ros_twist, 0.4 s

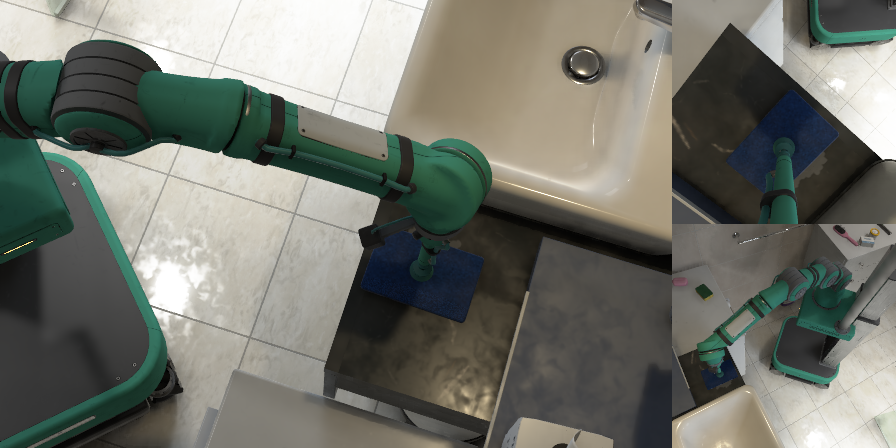R 463 594 -5, 0 0 -100, -100 -10 0, 40. Camera 843 227 1450, -32 19 -93, 46 89 2

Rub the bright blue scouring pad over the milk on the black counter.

twist: {linear: {x: -0.098, y: 0.098, z: 0.000}, angular: {x: 0.00, y: 0.00, z: 0.00}}
gripper: {position: 0.040}
